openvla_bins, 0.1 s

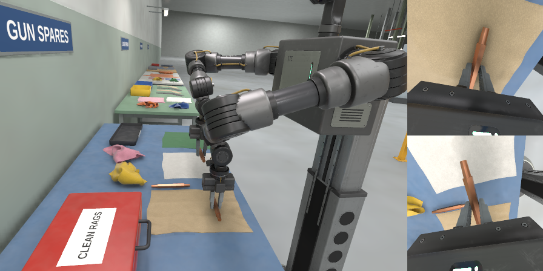R -11 77 1089, -7 95 32, 98 2 18, 18. L 45 257 927, -7 95 31, 99 3 15, 18. Base. Camera 1351, 7 -95 -32

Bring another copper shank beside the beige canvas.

128 128 128 128 128 128 0 128 129 128 128 128 128 77 128 128 128
